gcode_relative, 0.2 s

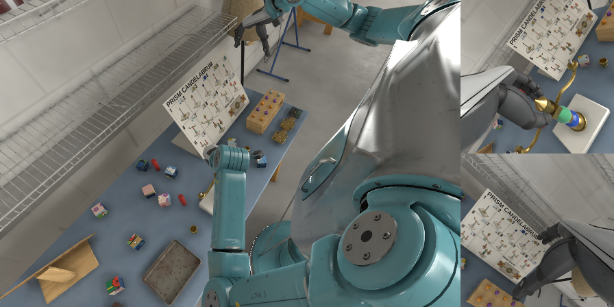R 479 -316 417, 0 0 -100, 100 0 0, 96, tips 15 -12 123, 21 106 124, 4 106 125. L 392 57 231, -1 -1 -100, -92 38 0, 35, tips 15 -22 124, 24 -72 126, 7 -72 126. Base. Camera 145 347 875, 31 -46 -83, -85 -52 -3

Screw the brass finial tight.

T2 G91 G1 X0.0 Y0.0 Z-0.3 A-0.1 B0.0 C23.2 S35.6
